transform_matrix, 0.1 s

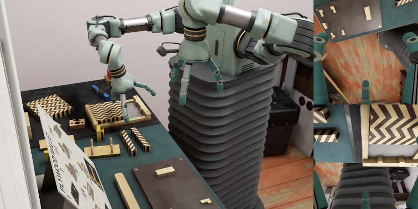R 407 -90 80, -30 9 -95, -69 -71 15, 142, tips 0 -98 137, 84 49 137, -84 49 137. L 452 297 322, 0 0 -100, 0 -100 0, 142, tips 0 82 147, 71 -41 147, -71 -41 147. Base. Camera 1146 1043 812, -53 -70 -47, -80 60 0
right matrix: 0.662 -0.688 -0.297 0.407 -0.699 -0.710 0.086 -0.090 -0.270 0.151 -0.951 0.080; gripper: 0.142; thumb: 0.000 -0.098 0.137; index: 0.084 0.049 0.137; middle: -0.084 0.049 0.137
left matrix: 1.000 0.002 -0.002 0.452 0.002 -1.000 0.000 0.297 -0.002 0.000 -1.000 0.322; gripper: 0.142; thumb: 0.000 0.082 0.147; index: 0.071 -0.041 0.147; middle: -0.071 -0.041 0.147
base: 0.000 0.000 0.000

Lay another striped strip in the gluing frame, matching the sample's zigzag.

right matrix: 0.656 -0.694 -0.298 0.440 -0.705 -0.704 0.087 -0.024 -0.270 0.153 -0.951 0.081; middle: -0.084 0.048 0.137
left matrix: 1.000 0.002 -0.001 0.451 0.002 -1.000 0.000 0.297 -0.001 0.000 -1.000 0.322
